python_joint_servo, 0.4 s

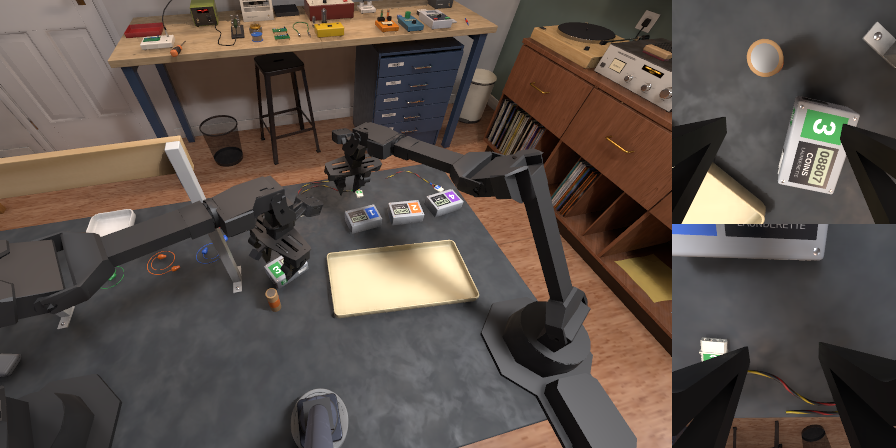R joints 33 39 63 2 67 19, 535 -157 67, 15 13 -98, -24 97 9, 40. L joints 62 31 67 1 87 10, 284 44 109, -7 8 -99, 79 62 0, 66. Camera -84 -14 664, 64 -11 -76, -18 -98 0
right.servo_j([0.572, 0.673, 1.093, 0.030, 1.177, 0.330])
right.gripper.move(0.040)
left.servo_j([1.077, 0.538, 1.178, 0.022, 1.526, 0.169])
left.gripper.move(0.066)

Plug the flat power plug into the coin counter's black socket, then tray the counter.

right.servo_j([0.477, 0.826, 0.855, 0.024, 1.359, 0.413])
left.servo_j([1.009, 0.741, 0.873, 0.019, 1.630, 0.015])
